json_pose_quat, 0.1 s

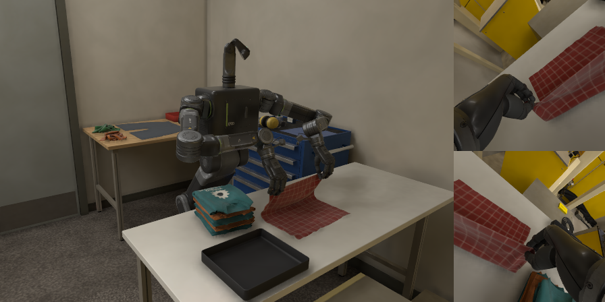R 430 -82 934, -14 0 -99, 99 0 -14, 0, tips 15 47 121, 21 56 126, 4 55 124, -13 50 122, -28 52 109. L 419 215 932, -12 0 -99, -99 -2 12, 0, tips 16 -46 121, 21 -54 124, 4 -55 124, -12 -51 121, -28 -53 109. Base. Camera 1322 -999 1482, -77 57 -29, 60 80 2
{"right": {"position": [0.430, -0.082, 0.934], "rotation": [0.048, -0.707, -0.704, 0.048], "gripper": 0.000, "thumb": [0.015, 0.047, 0.121], "index": [0.021, 0.056, 0.126], "middle": [0.004, 0.055, 0.124], "ring": [-0.013, 0.050, 0.122], "little": [-0.028, 0.052, 0.109]}, "left": {"position": [0.419, 0.215, 0.932], "rotation": [0.039, 0.714, -0.698, -0.042], "gripper": 0.000, "thumb": [0.016, -0.046, 0.121], "index": [0.021, -0.054, 0.124], "middle": [0.004, -0.055, 0.124], "ring": [-0.012, -0.051, 0.121], "little": [-0.028, -0.053, 0.109]}, "base": [0.000, 0.000, 0.000]}

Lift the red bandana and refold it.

{"right": {"position": [0.450, -0.083, 0.932], "rotation": [0.070, -0.705, -0.702, 0.069], "thumb": [0.017, 0.054, 0.118], "index": [0.021, 0.047, 0.123], "middle": [0.004, 0.052, 0.123]}, "left": {"position": [0.436, 0.214, 0.932], "rotation": [0.060, 0.703, -0.706, -0.061], "thumb": [0.017, -0.055, 0.117], "index": [0.020, -0.045, 0.121], "middle": [0.004, -0.052, 0.123]}}
